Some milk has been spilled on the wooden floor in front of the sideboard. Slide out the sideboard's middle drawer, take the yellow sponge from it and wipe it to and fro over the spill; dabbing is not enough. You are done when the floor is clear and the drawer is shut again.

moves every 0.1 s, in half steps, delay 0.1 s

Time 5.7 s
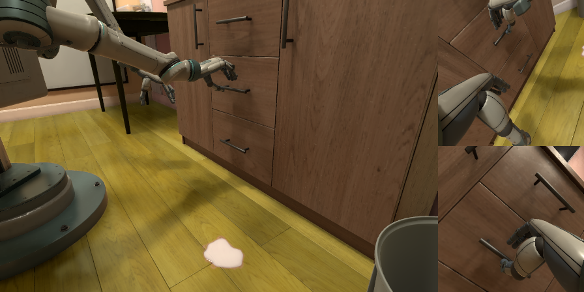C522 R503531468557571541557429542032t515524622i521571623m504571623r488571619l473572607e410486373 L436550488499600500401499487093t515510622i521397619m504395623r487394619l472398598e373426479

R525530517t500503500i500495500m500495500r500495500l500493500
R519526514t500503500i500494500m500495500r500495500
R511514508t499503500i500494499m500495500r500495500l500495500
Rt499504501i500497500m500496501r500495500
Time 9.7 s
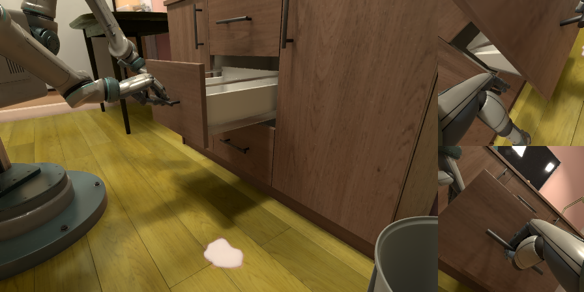C522 R454538432557571541557430542000t517544620i522554621m506548622r487551620l473558607e399471332 L436550488499600500401499487093t515510622i521397619m504395623r487394619l472398598e373426479

R486498491
R486496491
R488496491
hold
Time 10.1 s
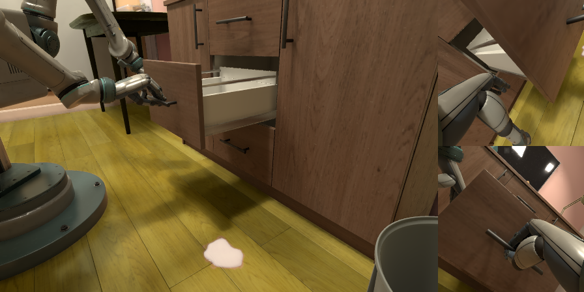C522 R452538430557571541557430542000t517544620i522554621m506548622r487551620l473558607e398471331 L436550488499600500401499487093t515510622i521397619m504395623r487394619l472398598e373426479

hold
hold
Re499492504
Re501468525
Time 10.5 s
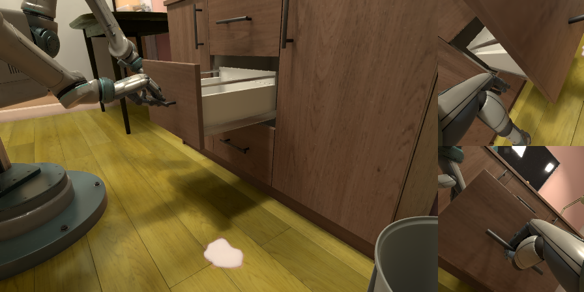C522 R451538430557571541557430542000t517544620i522554621m506548622r487551620l473558607e398471330 L436550488499600500401499487093t515510622i521397619m504395623r487394619l472398598e373426479

R496498497e501444545
Re498438557
Re495438562
Re492440570
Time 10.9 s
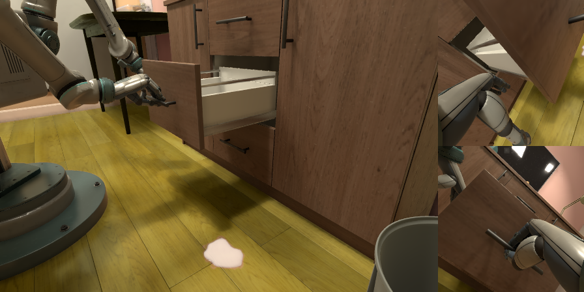C522 R452538430557571542557429542000t517544620i522554621m506548622r487551620l473558607e398462338 L436550488499600500401499487093t515510622i521397619m504395623r487394619l472398598e374426479

Re489444573
Re484450578
Re481454582
Re476460585
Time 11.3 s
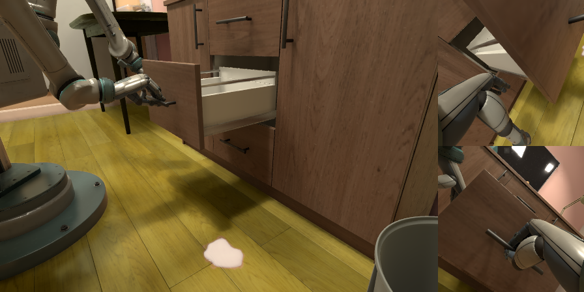C522 R452538430557571542557429542000t517544620i522554621m506548622r487551620l473558607e396451354 L436550488499600500401499487093t515510622i521397619m504395623r487394619l472398598e374426479

Rt504530481i498482492m499492495r501494498e474466585
R495498497t501513493i499493497m500497498r500498499e480478559
Rt500499500i501501500m501501500r500501500l500501500e489490524
R495496495t501497500i501502501m502503500r500503500l500502500
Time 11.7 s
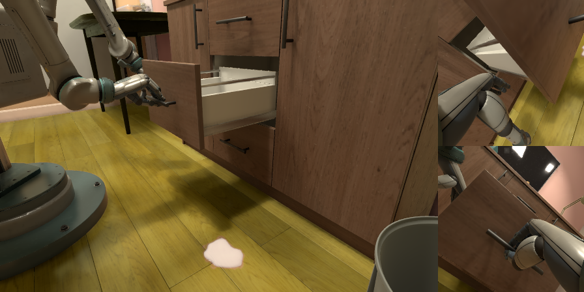C522 R451538430557571542557429542000t516543620i521554621m504549622r487552620l472558607e392444370 L436550488499600500401499487093t515510622i521397619m504395623r487394619l472398598e373426479

R495494495t500495500i500504501m501504500r500502499l500502500
R488486491t499485500i500513502m501518502r500513499l498515500
R479474485t499471500i500525501m500527500r501526498l498522499
R471452484497500504500t499472499i499519500m500531498r502526497l501517499
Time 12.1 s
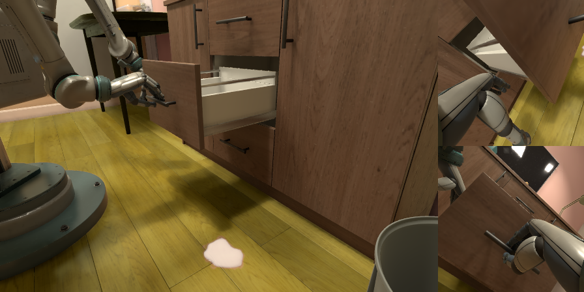C522 R449536428557571541557429542015t516533621i522564623m506562624r486562620l471567608e390443370 L436550488499600500401499487093t515510622i521397619m504395623r487394619l472398598e373426479

R470434486492496509500t499486500i499511499m498514498r501513499l502509499
R477420495487492516500t499499500m498502499r500503500
R482410507483488521500t500504501m499495501l500501500
R487408514481486525500r500499501e396456452
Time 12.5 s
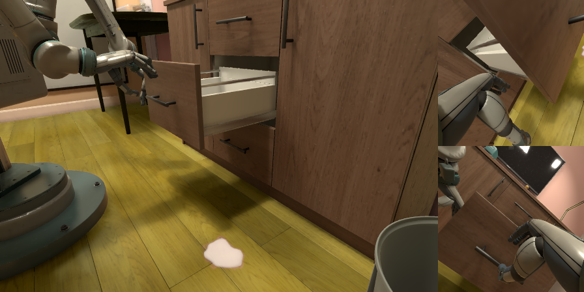C522 R443521427550578538561437549051t515514621i521579623m504581622r488580619l473581607e375431362 L436550488499600500401499487093t515510622i521397619m504395623r487394619l472398598e373426480

R489408514478486526500e417474448
R501420516476490526500
R516430520476494526500i500499500
R535452528476498526500
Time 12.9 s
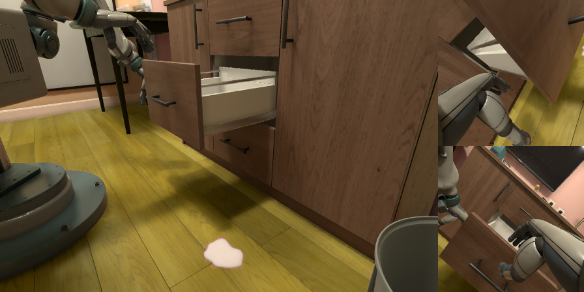C522 R442502430531591528566458562048t515516622i521580623m505579623r488580620l472581607e358424352 L436550488499600500401499487093t515510622i521397619m504395623r487394619l472398598e374426480

R552470535478502526500
R567484543476506526500
R574494546477508524500
R574498546479508522500
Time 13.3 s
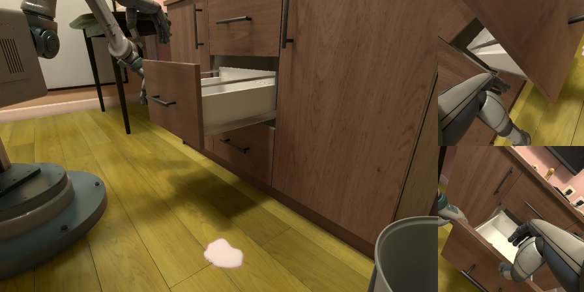C522 R451496436514598514573480566047t515516622i521579623m505579623r488580620l472581607e368427357 L436550488499600500401499487093t515510622i521397619m504395623r487394619l472398598e374426479

R573500544481508521500
R557498532485508515500
R538498522490506510500
R522496511495502505500
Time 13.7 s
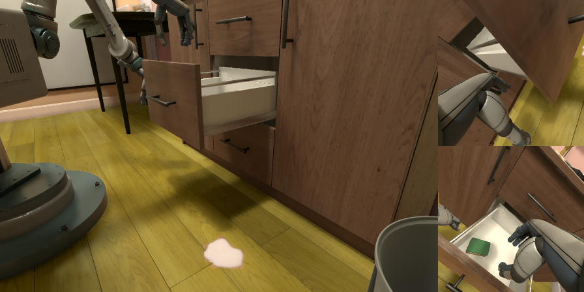C522 R466496445497600499578503562047t515516622i521579623m505579623r488580620l472581607e383436373 L436550488499600500401499487093t515510622i521397619m504395623r487394619l472398598e373426479

hold
hold
hold
hold
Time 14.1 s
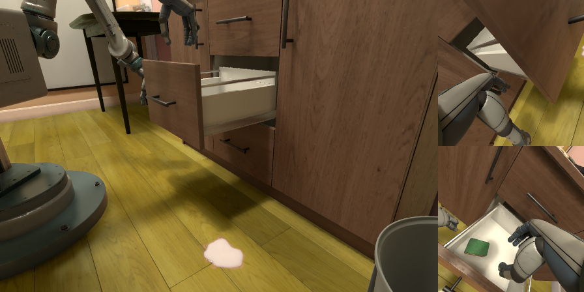C522 R468496446496600497579505562047t515516622i521579623m505579623r488580620l472581607e386439377 L436550488499600500401499487093t515510622i521397619m504395623r487394619l472398598e374426479

R500500500e509506488
Re522516472
Re530522465
Re530526465
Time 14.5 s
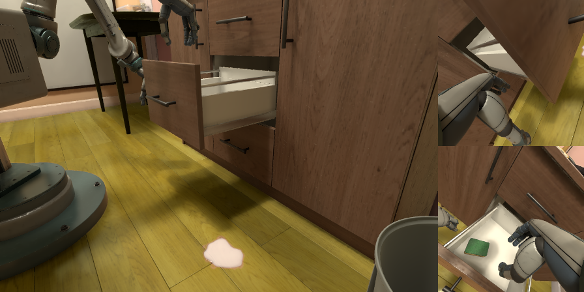C522 R468496446496600497579505562047t515516622i521579623m505579623r488580620l472581607e388441373 L436550488499600500401499487093t515510622i521397619m504395623r487394619l472398598e373426479

Re532532466
Re533536468
Re532540472
Re532544476
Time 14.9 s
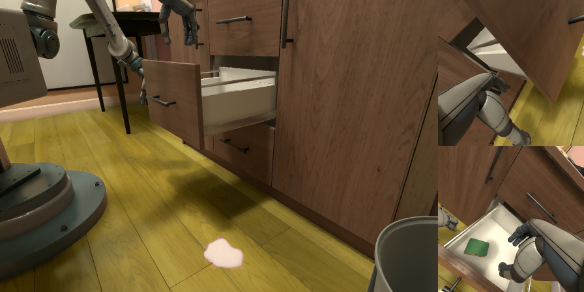C522 R468496446496600497579505562047t515516622i521579623m505579623r488580620l472581607e395447366 L436550488499600500401499487093t515510622i521397619m504395623r487394619l472398598e373426479

Re531546478
R503500507t500491500i500509500m499509499r500508500l500508498e528544494
R509504526497500504500t500479501i500518499m499521500r500520500l500514495e520532531
R515508546492502507500t500481500i500517498e510524570
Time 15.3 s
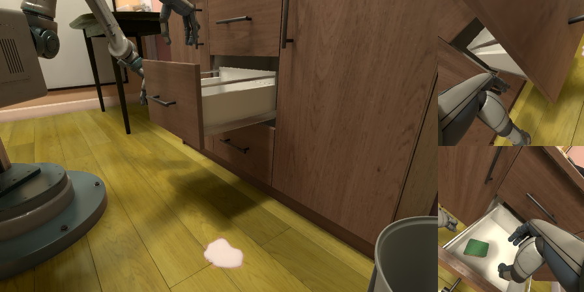C522 R469496447495600497579506562056t515512622i521583623m504584623r488584620l472585606e401457362 L436550488499600500401499487093t515510622i521397619m504395623r487394619l472398598e373426479

R521516564492502509500i500512498m500512500l500508497e505530603
R523528568492500509500l500505498
R516552552495500505500
R510572531498502502500
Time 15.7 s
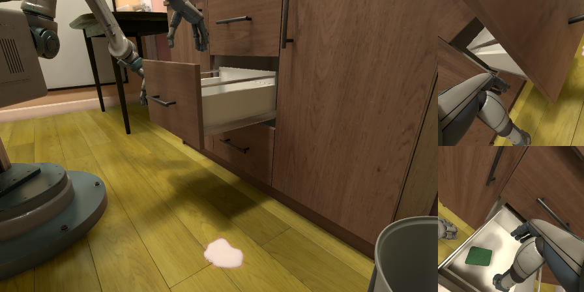C522 R472501460488599491578515560088t515496622i521599621m504599623r488599620l472596601e403464383 L436550488499600500401499487093t515510622i521397619m504395623r487394619l472398598e373426479

R506578509
R502578502500500500500
R502576498e514528482
R500576500e513530484
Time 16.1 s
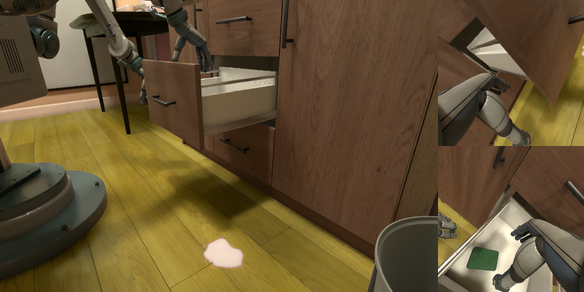C522 R473516463488599491579515560088t515496622i521599621m504600623r488599620l472597601e404470386 L436550488499600500401499487093t515510622i521397619m504395623r487394619l472398598e373426479

R500572500e510526490
R500570500e508526493
R500558500
R500542500
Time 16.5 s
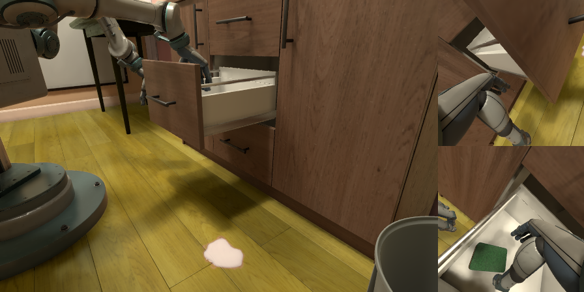C522 R474534463488599490579516560088t515496622i521599621m504600623r488599620l472597601e407477384 L436550488499600500401499487093t515510622i521397619m504395623r487394619l472398598e373426479

R500520500
hold
hold
hold
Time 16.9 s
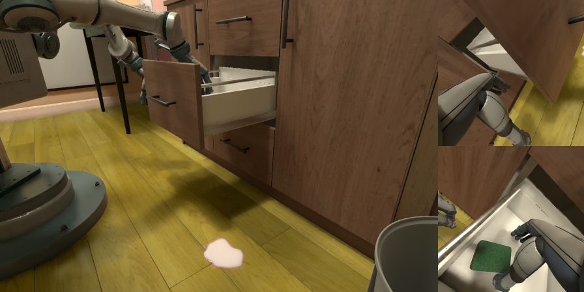C522 R474538463488599491579515560088t515496622i521599621m504600623r488599620l472597601e407479384 L436550488499600500401499487093t515510622i521397619m504395623r487394619l472398598e373426479

hold
R500514500
R498528500
R496536499
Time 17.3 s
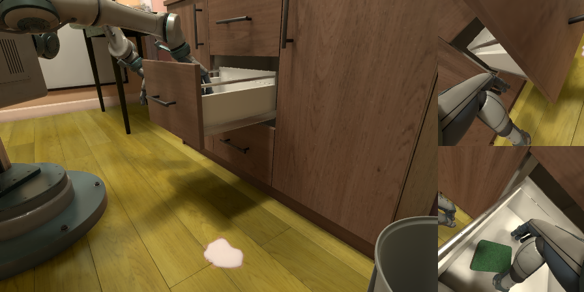C522 R474540463488599491579515560088t515496622i521599621m504600623r488599620l472597601e407479384 L436550488499600500401499487093t515510622i521397619m504395623r487394619l472398598e373426479

R496538497
R498534498
R498526498
R498514500
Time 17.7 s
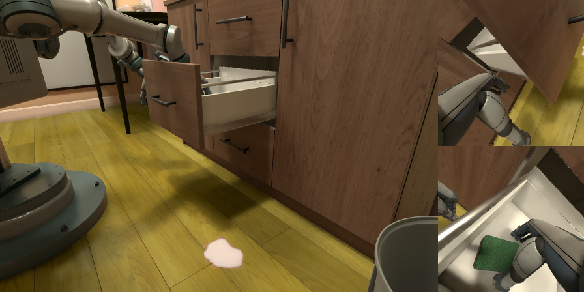C522 R473548462488599491579515560088t515496622i521599621m504600623r488599620l472597601e408481383 L436550488499600500401499487093t515510622i521397619m504395623r487394619l472398598e373426479

hold
R500500500500498500500
hold
hold
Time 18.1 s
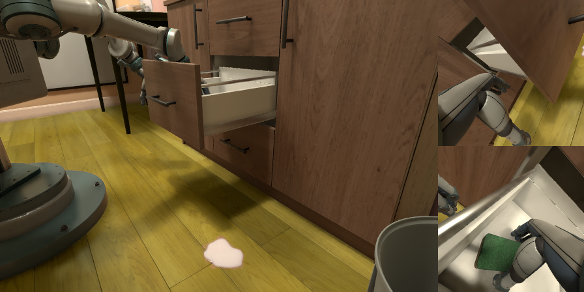C522 R473549462488599490578515560088t515496622i521599621m504600623r488599620l472597601e408482383 L436550488499600500401499487093t515510622i521397619m504395623r487394619l472398598e373426479

R498500502t500506500i500495501m500495500r500495500l500496502
R497500504500500502500t500512500i500489502m500489500r500489500l500491504
R496500507498494502500t500512500i500490502m500489500r500489500l500491504
R495500513498488502500t500511500i500489501m500489500r500490500l500490503
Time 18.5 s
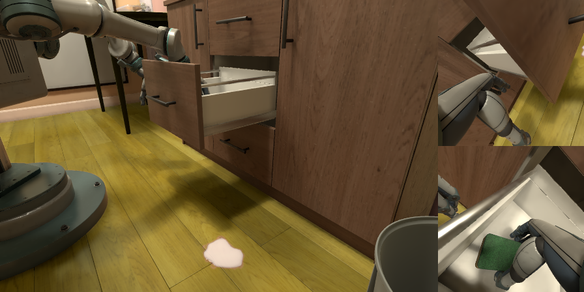C522 R472549463487599490578516561073t515504622i521592622m504592623r488592620l472592603e408482384 L436550488499600500401499487093t515510622i521397619m504395623r487394619l472398598e373426479

R495502515500484502500t500508500i500490501m500488500r500490500l500489503
R497502516500482502500t499507500m500488500r500489500l500491502
R496502520500482500500t499507500i500494500m500490500r500495500
R496506520500484500500t500508500i500497500m500494500r500495500l500499500
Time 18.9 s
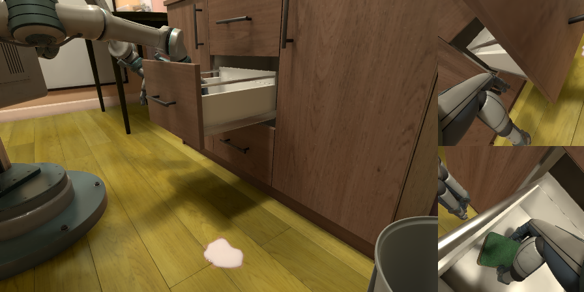C522 R471549466487598488569518570055t515511622i521581623m504581624r488580620l472580607e407485387 L436550488499600500401499487093t515510622i521397619m504395623r487394619l472398598e373426479

R500504512500490500500t500502500m500495499l500499500
R499502506t501506499i500497500r500494500l500496501
Rt502524495i500487499m501490498r500494499l500495501
Rt504540487i499478496m501485496r500494499l500495501
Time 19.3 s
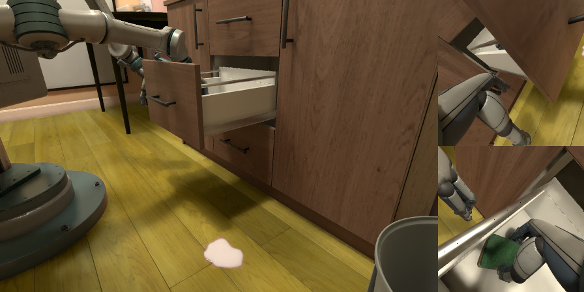C522 R471549468488598487565518574050t515512622i521577623m503578623r488576620l472577607e407487390 L436550488499600500401499487093t515510622i521397619m504395623r487394619l472398598e373426479

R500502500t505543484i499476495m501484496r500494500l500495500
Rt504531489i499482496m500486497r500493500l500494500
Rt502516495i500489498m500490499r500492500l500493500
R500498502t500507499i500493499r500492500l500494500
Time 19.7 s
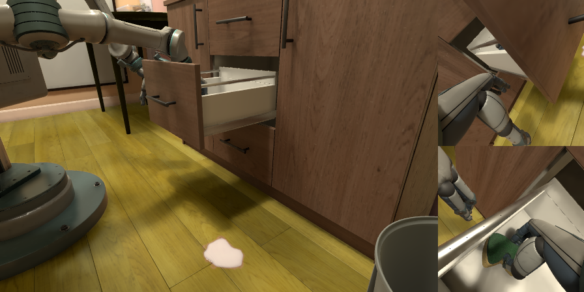C522 R471549468488598487565518574020t516532618i520565622m504569622r487570620l472570608e407487390 L436550488499600500401499487093t515510622i521397619m504395623r487394619l472398598e373426479

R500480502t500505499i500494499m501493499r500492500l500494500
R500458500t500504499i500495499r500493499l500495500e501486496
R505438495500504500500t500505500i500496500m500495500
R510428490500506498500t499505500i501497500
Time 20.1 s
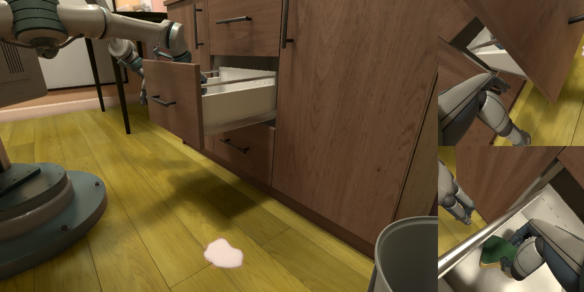C522 R471543468488598487565518574027t517524621i520566622m504566623r487564620l472563608e407486389 L436550488499600500401499487093t515510622i521397619m504395623r487394619l472398598e373426479

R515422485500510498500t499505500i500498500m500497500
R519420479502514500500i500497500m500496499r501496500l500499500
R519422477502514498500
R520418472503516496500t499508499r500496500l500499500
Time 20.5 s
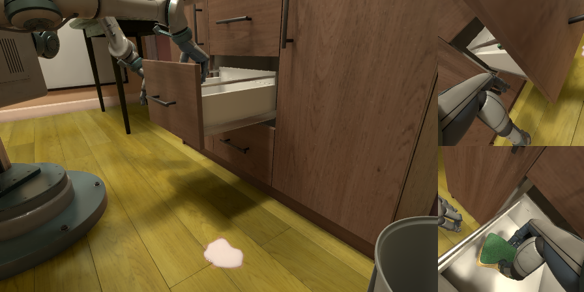C522 R475526464488599489572516568032t517519623i521567623m504566624r487562620l472561608e406478388 L436550488499600500401499487093t515510622i521397619m504395623r487394619l472398598e374426479

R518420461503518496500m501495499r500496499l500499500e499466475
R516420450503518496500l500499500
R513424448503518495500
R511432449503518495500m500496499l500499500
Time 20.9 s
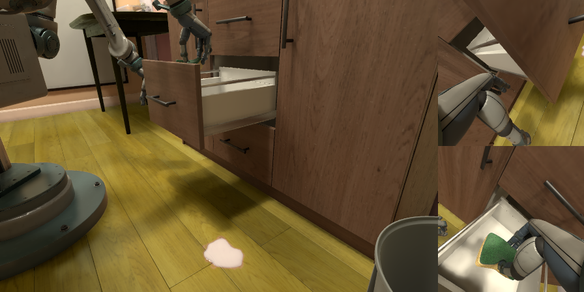C522 R478508455490599493580512558032t517518623i521566623m504565624r487561620l472560608e405470383 L436550488499600500401499487093t515510622i521397619m504395623r487394619l472398598e373426479

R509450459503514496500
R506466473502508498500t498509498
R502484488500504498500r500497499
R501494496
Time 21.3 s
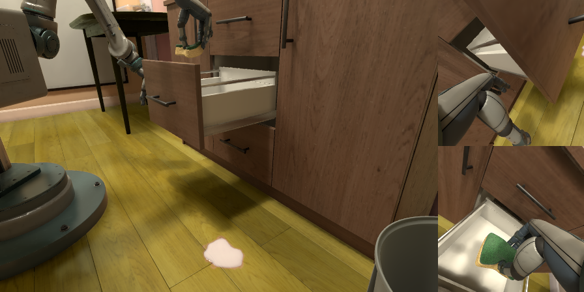C522 R480499448492600496585509551032t517518623i521566623m504565624r487560620l472559608e404462375 L436550488499600500401499487093t515510622i521397619m504395623r487394619l472398598e373426480

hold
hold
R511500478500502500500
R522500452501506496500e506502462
